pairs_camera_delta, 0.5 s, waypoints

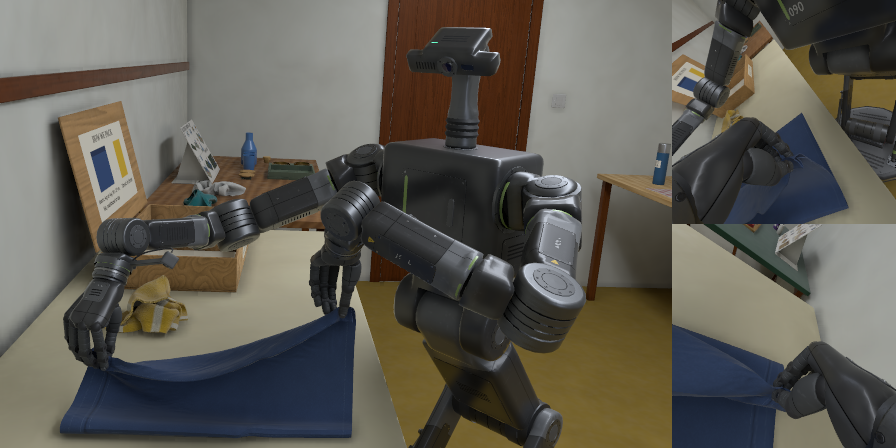R -403 237 1165, -5 97 23, -24 22 -95, 0, tips 17 34 124, 21 48 125, 5 47 125, -13 47 122, -28 49 110. L 11 145 1164, -5 97 23, 16 24 -96, 0, tips 14 -42 124, 22 -55 126, 1 -53 126, -13 -47 122, -27 -49 110. Base. Camera 1447, 5 -97 -24

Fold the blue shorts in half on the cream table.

R: position x=+1 y=+1 z=-2 rotation rx=+0.2 ry=+0.0 rz=+0.1 thumb thumb_x=+5 thumb_y=+41 thumb_z=-22 index index_x=-3 index_y=-24 index_z=-13 middle middle_x=+0 middle_y=-11 middle_z=-7 ring ring_x=+0 ring_y=+0 ring_z=+0 little little_x=+0 little_y=+0 little_z=+0 | L: position x=+1 y=+1 z=-3 rotation rx=+0.2 ry=+0.0 rz=+0.0 thumb thumb_x=+7 thumb_y=-41 thumb_z=-25 index index_x=-3 index_y=+24 index_z=-12 middle middle_x=+5 middle_y=+14 middle_z=-8 ring ring_x=+0 ring_y=+0 ring_z=+0 little little_x=+0 little_y=+0 little_z=+0 | base forward=-24 left=-28 turn_left=+0.0
